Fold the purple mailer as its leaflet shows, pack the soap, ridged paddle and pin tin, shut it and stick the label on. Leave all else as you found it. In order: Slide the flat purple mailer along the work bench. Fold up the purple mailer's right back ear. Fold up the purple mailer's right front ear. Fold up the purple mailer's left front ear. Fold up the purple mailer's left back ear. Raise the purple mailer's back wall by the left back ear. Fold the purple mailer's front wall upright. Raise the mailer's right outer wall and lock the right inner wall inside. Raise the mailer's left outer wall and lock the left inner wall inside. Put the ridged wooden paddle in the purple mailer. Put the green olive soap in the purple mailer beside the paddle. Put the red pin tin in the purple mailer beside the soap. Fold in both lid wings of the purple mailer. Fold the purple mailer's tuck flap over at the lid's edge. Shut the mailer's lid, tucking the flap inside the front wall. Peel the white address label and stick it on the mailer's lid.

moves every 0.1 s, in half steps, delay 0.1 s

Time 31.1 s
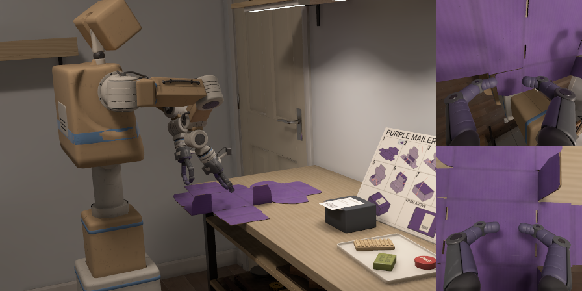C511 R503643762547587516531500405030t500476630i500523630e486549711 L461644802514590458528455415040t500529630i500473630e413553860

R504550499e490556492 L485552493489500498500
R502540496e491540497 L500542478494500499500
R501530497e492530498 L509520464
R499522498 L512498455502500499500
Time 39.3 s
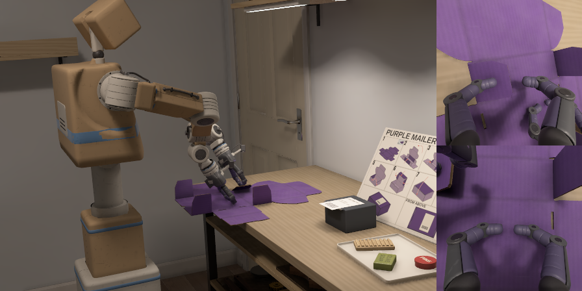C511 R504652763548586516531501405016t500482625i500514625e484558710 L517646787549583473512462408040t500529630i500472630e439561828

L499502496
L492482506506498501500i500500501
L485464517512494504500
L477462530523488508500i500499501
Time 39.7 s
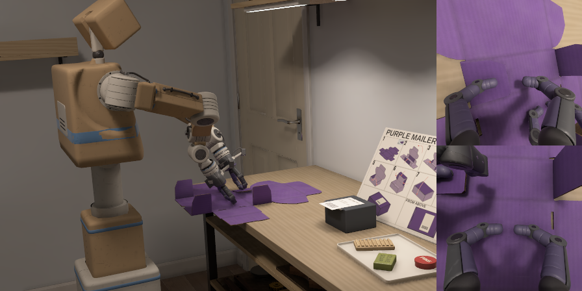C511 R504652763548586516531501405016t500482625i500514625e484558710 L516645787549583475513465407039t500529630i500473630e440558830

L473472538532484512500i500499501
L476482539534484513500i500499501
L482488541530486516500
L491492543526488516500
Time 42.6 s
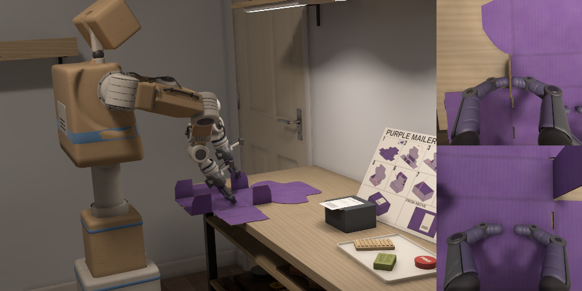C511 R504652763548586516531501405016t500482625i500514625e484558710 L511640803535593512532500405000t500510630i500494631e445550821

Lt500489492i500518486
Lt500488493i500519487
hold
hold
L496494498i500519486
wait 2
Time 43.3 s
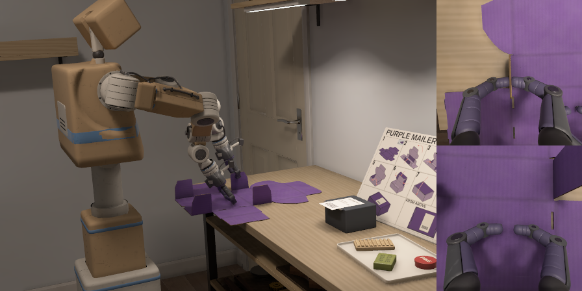C511 R504652763548586516531501405016t500482625i500515625e484558710 L510640803535593512532500405000t500509630i500495631e445550821

hold
L489492495
L478490493499500503500
L469490490498500504500
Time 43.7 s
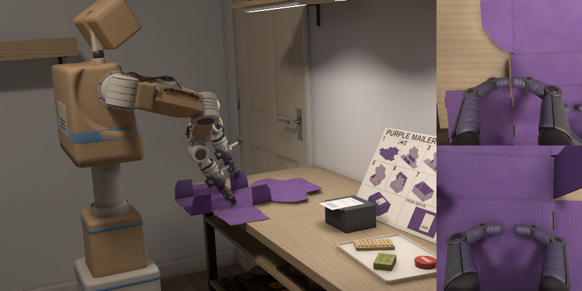C511 R504652763548586516531501405016t500482625i500515625e484558710 L509639803535593512532500405000t500509630i500495631e445549823

L466492487498502504500
L466496487499502506500
L465500485499500506500
L466504482499500506500
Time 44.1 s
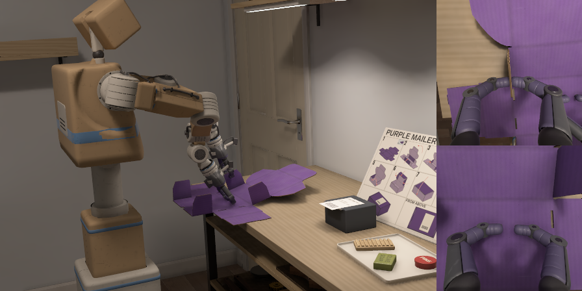C511 R504652763547586516532501405017t500482624i500515625e484558710 L503638801533594511532500405000t500510630i500495631e444549825

L464508483497502507500
L464514483
L467520484
L470524484499502506500
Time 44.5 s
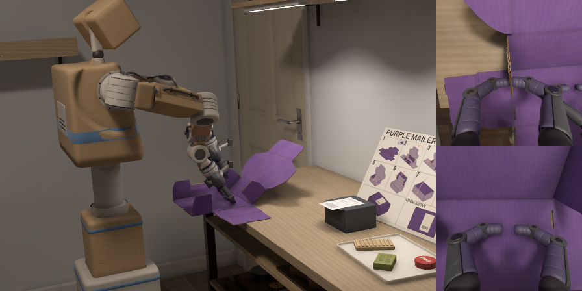C511 R504652763548586516532500405017t500482624i500515625e484558710 L497639799531594510532500405000t500510630i500495630e443550827

L471530486
L476532487
L480534489t500488492i500519489
L487536492
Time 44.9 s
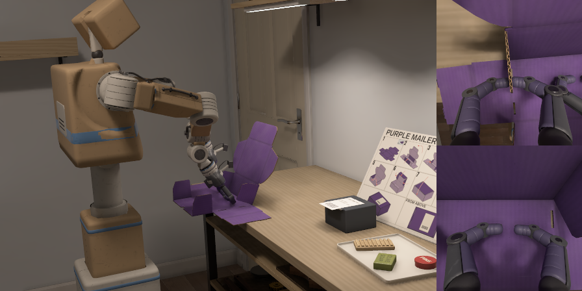C511 R504652763548586516532501405017t500482624i500515625e484558710 L492644797530595510531500405000t500510630i500495629e442553827

L491536494
L498536497
L499534498499502503500
L499534498
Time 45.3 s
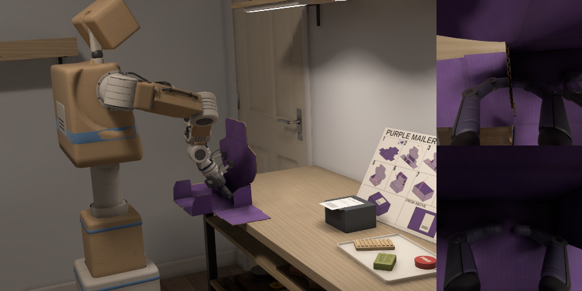C511 R504652763548586516531501405017t500482625i500515625e484558710 L491649796530595510531500405000t500509628i500494629e442556826

L497538499
L496532498t500489494i500520487
hold
L496520498
hold
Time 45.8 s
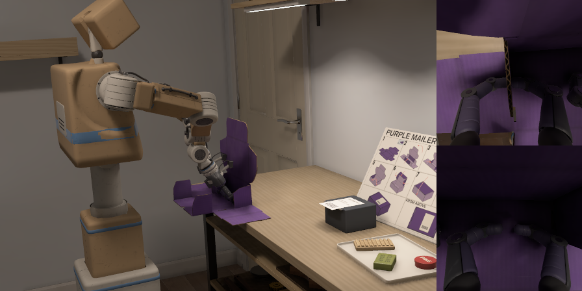C511 R504652763548586516531501405017t500482625i500515625e484558710 L491652796529595510531500405000t500509628i500494629e442557826

R498512494t500495505
R498490494498498501500i500509506 L496518498499500503500
R494466492499496503500t500493504i500511506 L498514497500498500500
R480444492504502509500t500492503i500509503 L498512494502496499500
R458436485508512521500 L498510494501496497500
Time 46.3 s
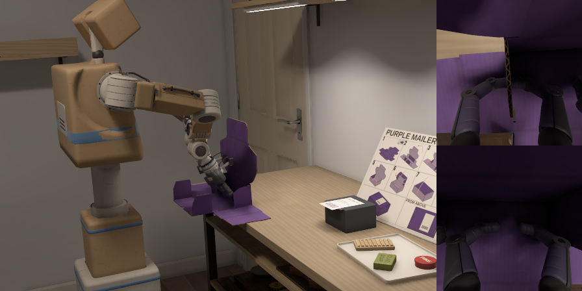C511 R502646762545588517532503405033t500475629i500525631e487553708 L491652796530595511533500406000t500509628i500494628e442558825

R434450475513524540500i500503500 L498508494
R414466467518534553500
R402478461523540557500 L498510494500500500500
R398488459525542551500
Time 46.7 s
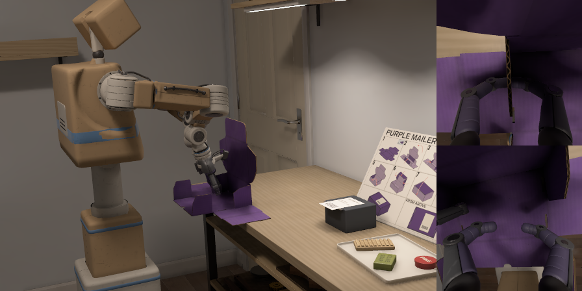C511 R485639756518596522507522403040t500472630i500528631e494552696 L491652796531595511534500406000t500509628i500494629e442558826

R399504456533546533500
R400522455537550515500
R417536460536546502500
R435544470528538498500
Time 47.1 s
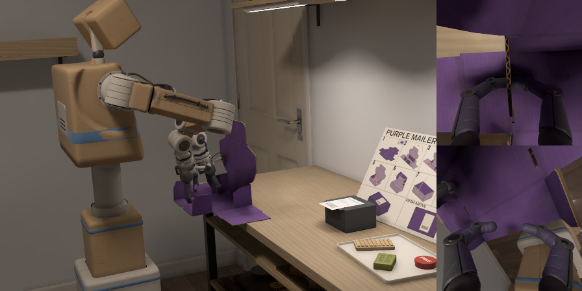C511 R466642748516590541471544415040t500472630i500528631e493566682 L491652796531595511534500406000t500509628i500494629e442558826

R463550482516522499500e477558463
R488552494e488530469
R515536504502500499500e499504481
R528518509e508490490
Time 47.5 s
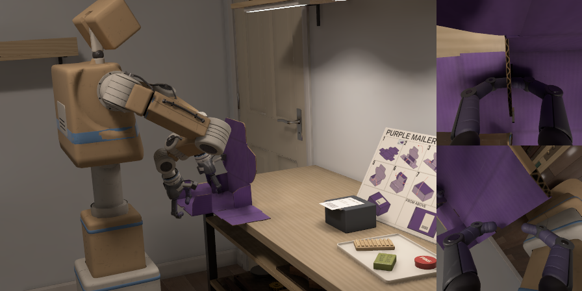C511 R463653746521587545463550421040t500472630i500528631e490574677 L491652796531595511534500406000t500509628i500494629e442558825

R532494514503500501500
R531480517503504505500
R523462523505508511500
R512450528507512514500
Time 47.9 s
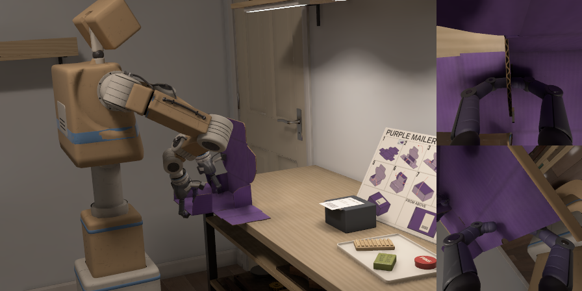C511 R469649750519586547459550423041t500472630i500529631e492570676 L491652796531595511534500406000t500509628i500494629e442558825

R509448538510514515500
R509452545513516515500
R514456549512518511500i500496498
R521460548512518506500i500494498
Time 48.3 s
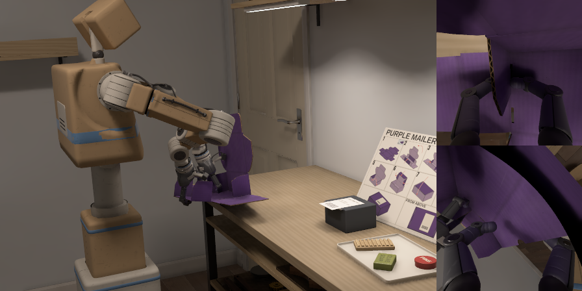C511 R471640758516584552446551433045t500472630i500533632e493567678 L491651796531594511534499406000t500508627i500493630e442558826

R525466546511516502500
R526472541509514499500i500490497
R530478536507514495500i500487496
R528484529505512497500i500485496
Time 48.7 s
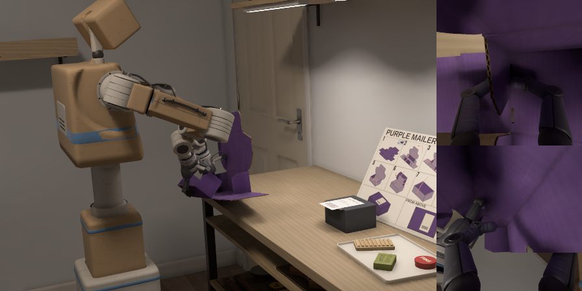C511 R476635766521581555440555442048t500472630i500536632e493566683 L491651796531594510535499406000t500508627i500493630e441558826

R518488519i500484496
Ri500484496
hold
Ri500487496
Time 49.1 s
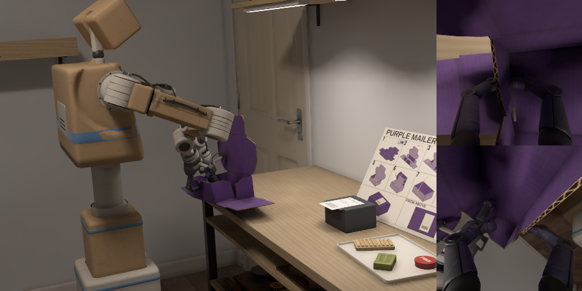C511 R478634769523580555438556444040t500472630i500528630e493566684 L492651796531595511534499406000t500509628i500494630e442558826

Ri500489496
hold
Ri500494498
Ri500496498
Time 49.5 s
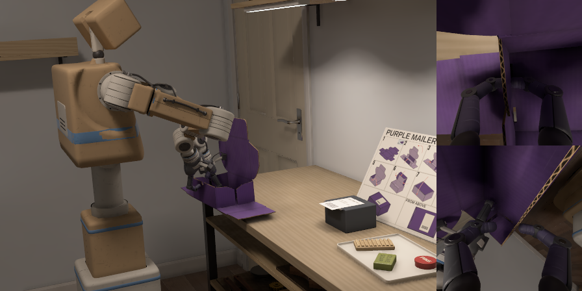C511 R478634769523580555438556445034t500472630i500523629e493566684 L492651796531595511534500406000t500509628i500494630e442558825

Ri500497499
Ri500498499 L492510498500500493500
Ri500499500 L492510498499500484500
Ri500500501 L492510498498500480500
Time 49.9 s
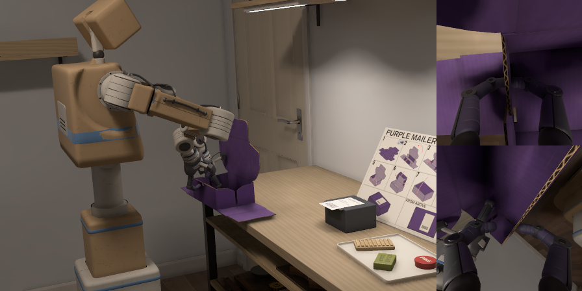C511 R478634769523580555438556445035t500472630i500523629e493566684 L492651796536593511535498406000t500509628i500494629e441558827

Ri500501501 L493512497498500480500
L493512497499500481500
Ri500501500 L493512497501500484500
Ri500501500 L495512496504500488500
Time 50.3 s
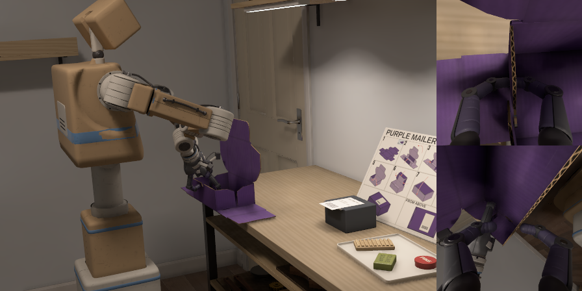C511 R478633769523580555438556445038t500472630i500526630e493566684 L492651796548587512535494406000t500509629i500495629e438560831

R500500500 L495510496504500488500
L496514498503500491500
Ri500500501 L499518498504500492500
L499518498
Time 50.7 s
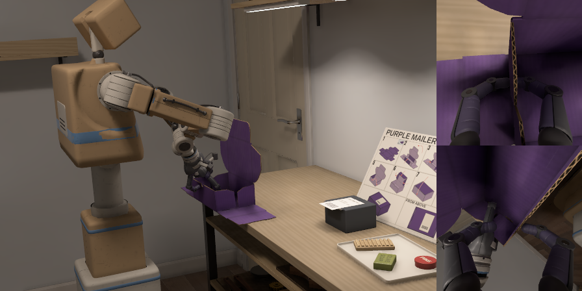C511 R478633769523580555438556445040t500472630i500528630e493566684 L492651796553583515535494406000t500510628i500495628e438562830

L499518498501502497500
hold
hold
Ri500498500 L499518498501500497500
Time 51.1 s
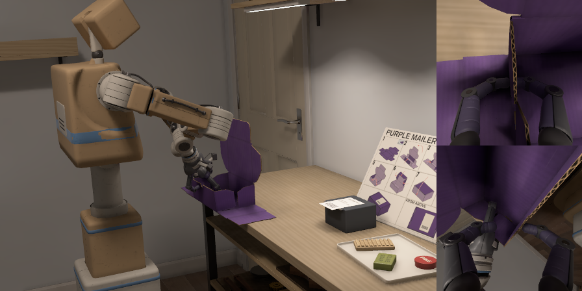C511 R478634769523580555438556445041t500472630i500529631e493566684 L492651796554583515534494406000t500510628i500495628e438562830

L499516498501500494500
hold
hold
hold
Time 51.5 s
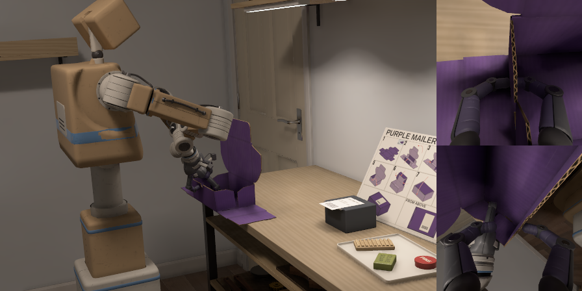C511 R478634769523580555438556445041t500472630i500529631e493566684 L492651796556581515534494406000t500510628i500495628e438562831

L499516498499502496500
Ri500497500 L499516498501502494500
L496516498502500496500
hold
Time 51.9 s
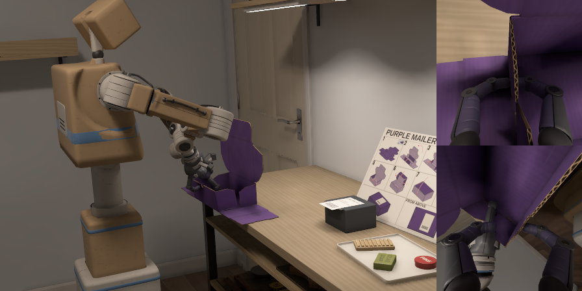C511 R479634769523580555438556445041t500472630i500529631e493566684 L493651796559580516534494406000t500510628i500495628e438562831

hold
Ri500497499
hold
Ri500497499
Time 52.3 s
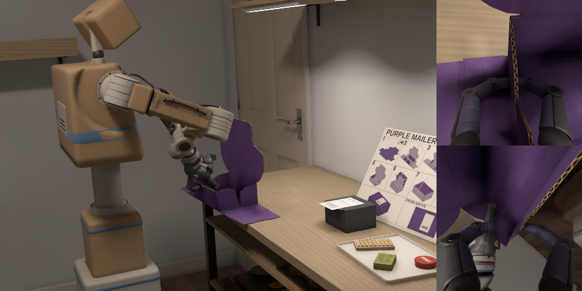C511 R478634769523580555438556445040t500472630i500528631e493566684 L493651796559579516535493406000t500510628i500495628e438563830

hold
Ri500497499
hold
hold
Ri500497499
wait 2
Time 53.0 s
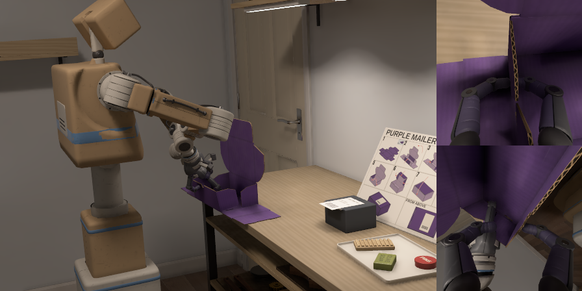C511 R478634769523580555438556445040t500472630i500528630e493566684 L493651796559579516535493406000t500510629i500495628e438563830

hold
hold
hold
hold
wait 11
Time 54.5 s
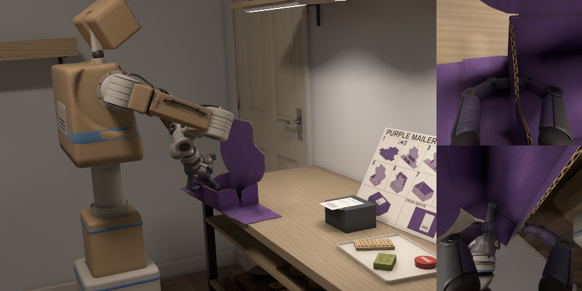C511 R478634769523580555438556445040t500472630i500528631e493566684 L493651796559579516535493406000t500510629i500495628e438563830

hold
hold
Ri500498500
hold
hold
hold
hold
hold
hold
hold
hold
hold
hold
Ri500497499
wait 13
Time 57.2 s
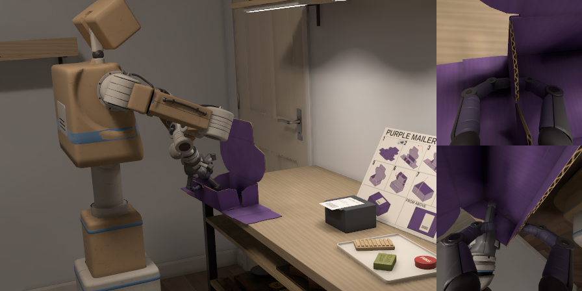C511 R478634769523580555438556445040t500472630i500528631e493566684 L493651796559579516535493406000t500510629i500495628e438563830

hold
hold
hold
Ri500498500
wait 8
Ri500497499
hold
hold
hold
hold
hold
hold
Ri500498499
hold
hold
hold
hold
hold
Ri500498500
hold
hold
hold
hold
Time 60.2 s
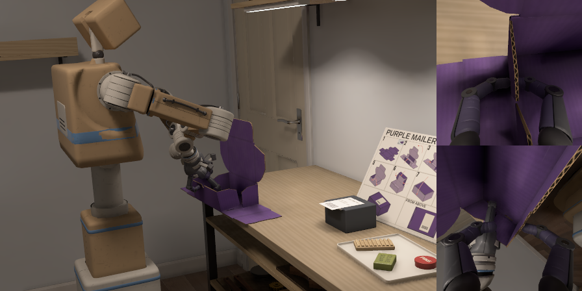C511 R478634769523580555438556445040t500472630i500528631e493566684 L493651796559579516535493406000t500510629i500495628e438563830

hold
hold
hold
hold
hold
Ri500497500
hold
hold
hold
hold
hold
hold
hold
Ri500498499
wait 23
Ri500498499
hold
hold
hold
hold
hold
hold
hold
hold
hold
hold
hold
hold
hold
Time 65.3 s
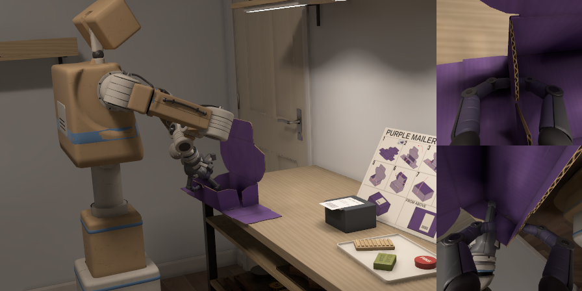C511 R478634769523580555438556445040t500472630i500528631e493566684 L493651796559579516535493406000t500510629i500495628e438563830

hold
Ri500498500
hold
hold
Ri500497500
hold
hold
hold
hold
hold
hold
hold
hold
hold
Ri500498499
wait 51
Ri500499500 L493516500497502509500
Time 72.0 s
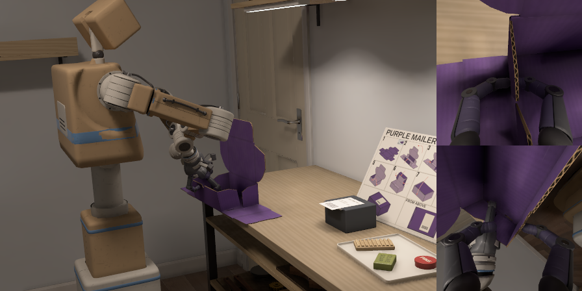C511 R478634769523580555438556445040t500472630i500528631e493566684 L493651796559579516535493406000t500510629i500495628e438563830

L493518500491500516500
R505498504500496500500 L493518500489500520500
R511498505500490500500 L492518498489500520500
R515498504500486500500i500497499 L492518498493498517500
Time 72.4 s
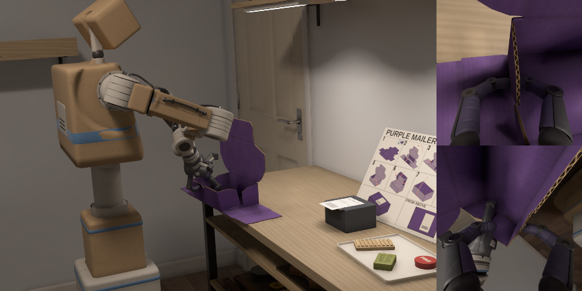C511 R479634769522580555439556443041t500472630i500529631e493565683 L493651796550586512536491407000t500510628i500495627e438561831

R515498504502488499500 L492518498496498515500
R511498502502492499500 L490518500500496514500i500518490
L490518500504496512500
L490518500507496510500
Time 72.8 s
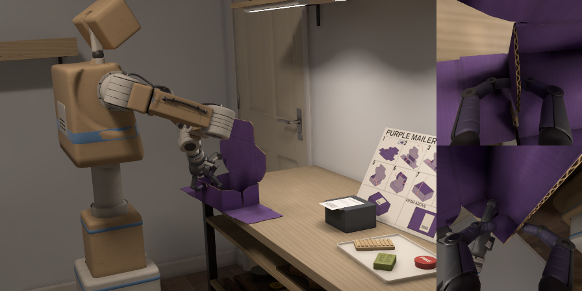C511 R481634770518580557443556440041t500472630i500529631e494564681 L493652796542590511540493408000t500510628i500495627e440560828

R500498500499500498500 L490518500510496508500
L490518500510496508500
Ri500496500 L488518501508496509500
L488518501507498507500
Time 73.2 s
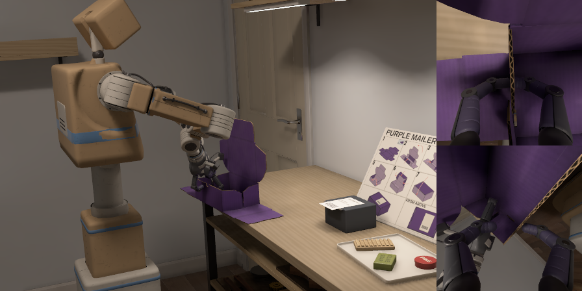C511 R481634770518580557444556439041t500472630i500529631e494564682 L493651796538591518543500410000t500510628i500495628e442560823

hold
Ri500496499
hold
hold
L488518501502502496500
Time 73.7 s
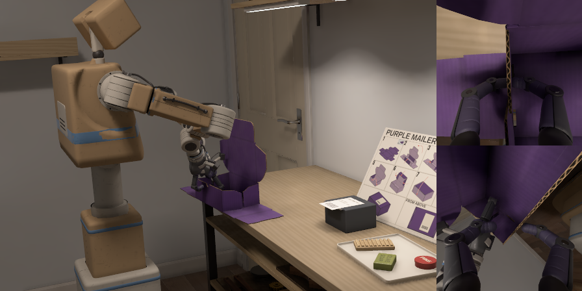C511 R481634770518580557444556439040t500472630i500528631e494564682 L493651796537591520544502410000t500510628i500495628e442560822

L488518501502502489500
L488516501503502486500
R500498500 L488516501504500488500
L488516501504500492500
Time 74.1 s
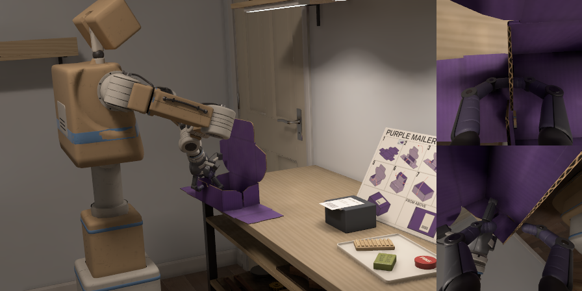C511 R481634770518580557444556439040t500472630i500528631e494564682 L493651796545587520543499410000t500510628i500495628e441561824

Ri500497498 L488516501505500494500
L491518501505500494500
L491520501504500495500
L492522503
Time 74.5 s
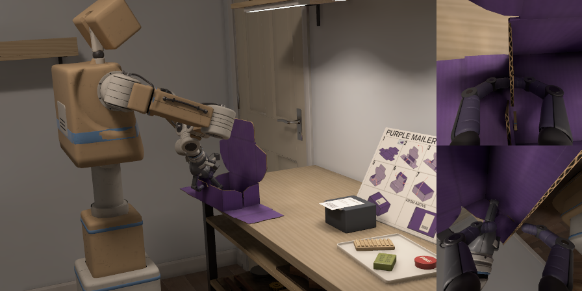C511 R481634770518580557444556439040t500472630i500528630e494564681 L493651796549584523544499410000t500510628i500495628e441562824

hold
hold
R483494485495490496500i500498500
R470488464488478494500 L494524502
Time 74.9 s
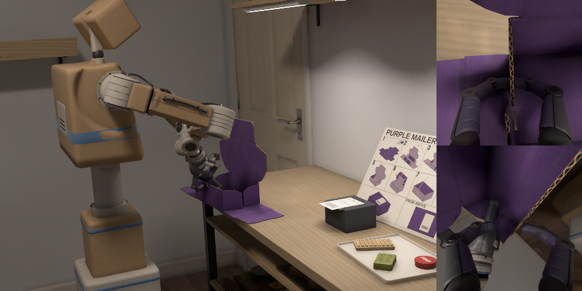C511 R481633770518580557444556439039t500472630i500527630e495563681 L493651796549584522544499410000t500510628i500495628e441562824

R483484437482470491500i500501501
R506482413476464490500i500502501e524448457
R527482399474460491500e524438437
R536486394473458492500
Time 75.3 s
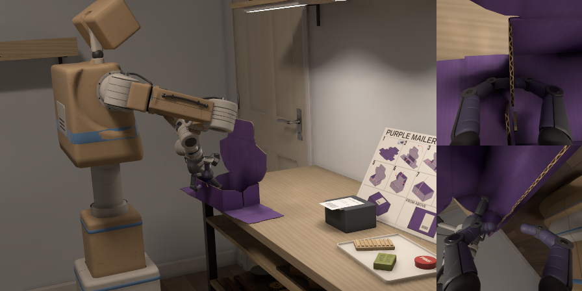C511 R479630755512586549464550421039t500472630i500527630e499554673 L493651796549584522543499410000t500510628i500495628e441562824

R546490398474456491500
R556492402476454487500
R567498410480452485500
R574504417480450482500
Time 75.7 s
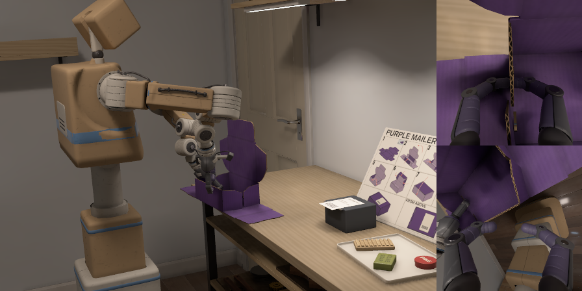C511 R490629734506593537496537407039t500472630i500527630e500546657 L493651796549584522543499410000t500510628i500495628e441562824

R582508426482450478500
R590512437485454474500
R597516462488462469500
R602520485494470463500e500500500
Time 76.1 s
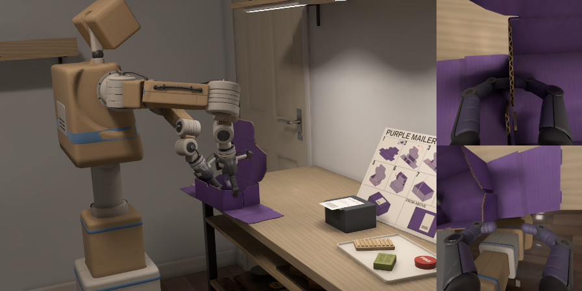C511 R508632719510595529532524409039t500472630i500527630e498543650 L493651796549584522543499410000t500510628i500495628e441562824

R600524511500482461500
R600528528503490462500
R588532536504496471500
R580534542504498478500
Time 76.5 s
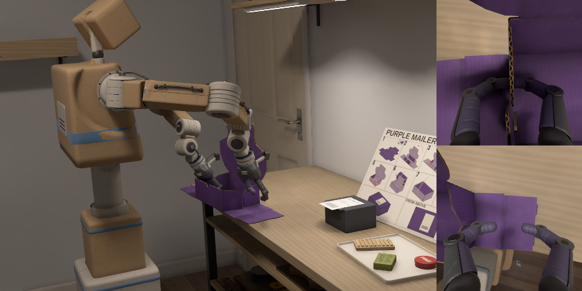C511 R530637721530590530548513413039t500472630i500527630e499547654 L493651796549584522543499410000t500510628i500495628e441562824

R566538542
R551544538
R524548525
R503548515
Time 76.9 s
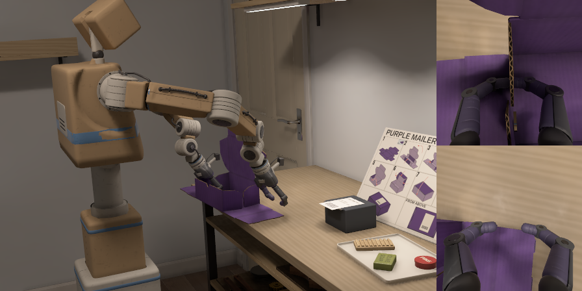C511 R544646728535588532550511414039t500472630i500527630e499554665 L493651796549584522543499410000t500510628i500495628e441562824

R486530505
R479510498
R474504491i500501501 L494524502503502498500
R473502489500504500500 L494524502503504498500
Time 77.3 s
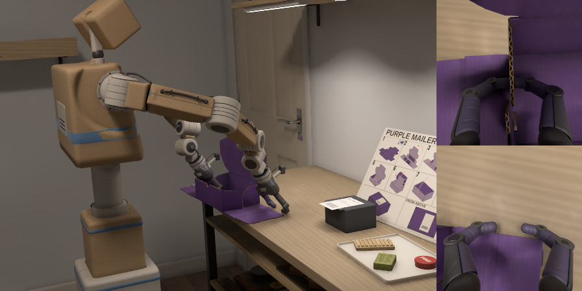C511 R542651728536588532550511414038t500472630i500527629e498557664 L493651796549584522543499410000t500510628i500495628e441562824

R471502486500508500500i500502502 L493524505503506498500
R470502484501510502500i500503502 L493524505503508498500
R467504484501510502500 L493524505503510498500
R465504485500512500500i500503502 L493524505503510498500
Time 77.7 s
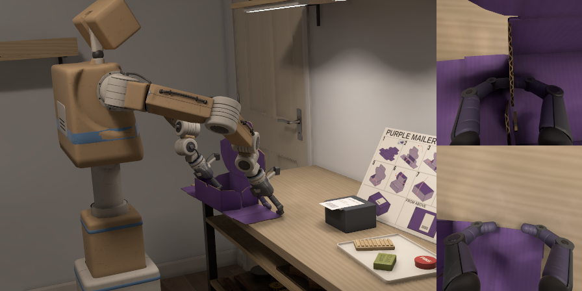C511 R538651725538587530545511411039t500472630i500527630e498557660 L493651795550584520539499408000t500510628i500495628e441561825

R468504486498510501500 L493524505503508498500
R470502489499510503500i500503502 L493524505503508498500
R477504492 L495524506502506496500
R484500494501504502500i500503502 L493524507502504496500
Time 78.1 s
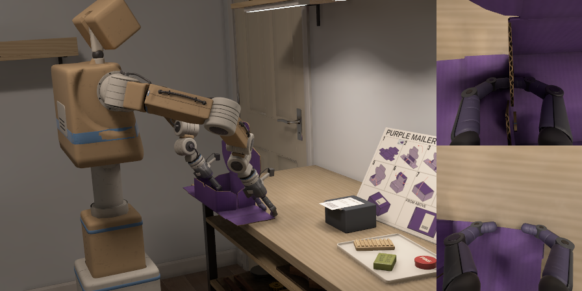C511 R533651722540587527539510409040t500472630i500528630e497557658 L493651795551584517533499406000t500510628i500495628e441560827

R493484497 L493524507503502498500
R499464496i500503502
R491456477505498507500i500501501
R474464452510496515500i500499499
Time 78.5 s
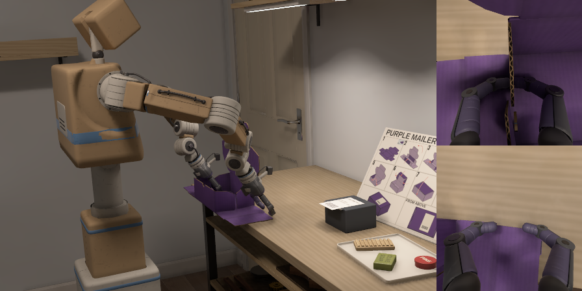C511 R532646721540588528538511408042t500472630i500530632e497553653 L493651795551584516532499405000t500510628i500495628e440560827

R457482430515492519500i500498499
R444498419518490522500
R438504414518490522500i500499499
R439508416518490522500
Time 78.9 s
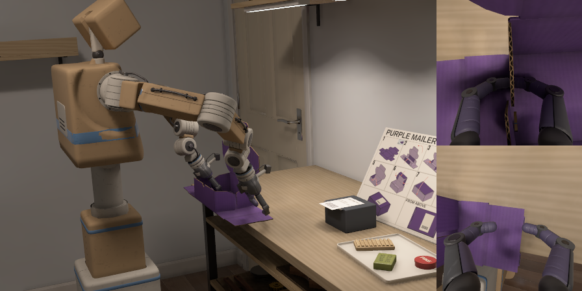C511 R523644706526589539541526413040t500472630i500529631e490550632 L493651795551584516532499405000t500510628i500495628e440560827

R447518417514492520500
R457532420511492516500
R474540438507496510500
R486542456
